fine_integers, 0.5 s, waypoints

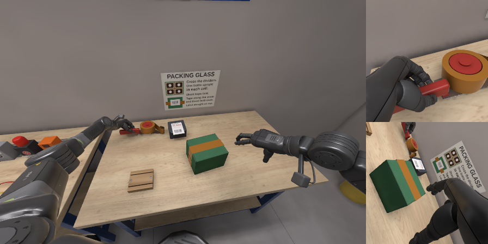R 431 -176 253, 34 4 -94, 45 87 20, 96, tips 15 -12 123, 24 106 124, 7 106 125, -10 40 66, -22 39 60. L 604 514 53, 22 -43 -88, -90 -44 -1, 17, tips 16 -29 126, 20 -61 126, 3 -60 125, -12 -59 122, -28 -58 110. Base. Head 13 40. Camera 75 21 657, 74 18 -64, 23 -97 0
43141,-17596,25327,7004,27205,1768,9600,1512,-1191,12311,2382,10581,12428,657,10625,12503,-966,4020,6596,-2155,3938,5969,60442,51419,5321,23871,-14988,6156,1693,1585,-2863,12565,2041,-6093,12586,349,-6019,12508,-1222,-5878,12156,-2801,-5779,10976,0,0,0,2334,6968

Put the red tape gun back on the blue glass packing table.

43167,-17535,25313,7004,27207,1772,9559,1530,-1149,12301,2363,10512,12442,650,10544,12497,-966,4021,6601,-2136,3940,5978,60388,51487,3666,23974,-15048,6010,79,1453,-4821,12012,2020,-5087,12251,383,-5560,12316,-1191,-5618,12054,-2689,-5550,10868,1,-36,1,2321,6961
